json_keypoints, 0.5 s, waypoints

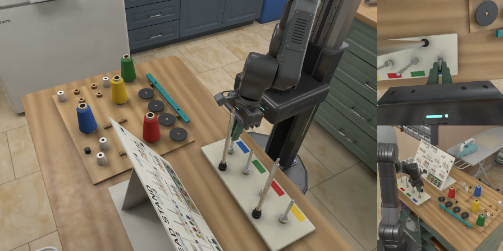R 445 211 95, 15 -1 -99, -6 -100 0, 7. Base. Camera 902 659 764, -38 -58 -72, -86 52 4
{"arm": {"points": [427.1, 212.0, 213.8, 446.0, 224.3, 95.2, 444.3, 197.7, 95.2]}, "base": [0.0, 0.0, 0.000]}

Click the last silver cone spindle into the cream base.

{"arm": {"points": [425.5, 210.6, 197.0, 444.0, 219.8, 78.4, 442.7, 199.8, 78.3]}, "base": [-0.1, 0.2, 0.000]}
